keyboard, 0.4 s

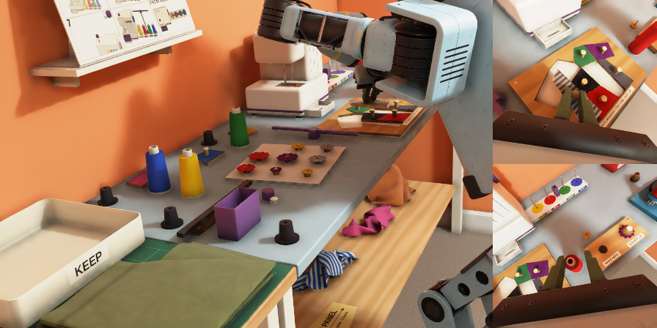R 496 373 1956, -38 76 52, 82 0 58, 36. L 305 461 1692, -9 77 63, 99 0 14, 14. Base. Camera 551, -3 35 94, 100 10 0

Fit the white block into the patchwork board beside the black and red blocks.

L> d24 f33 s11 e1 x14
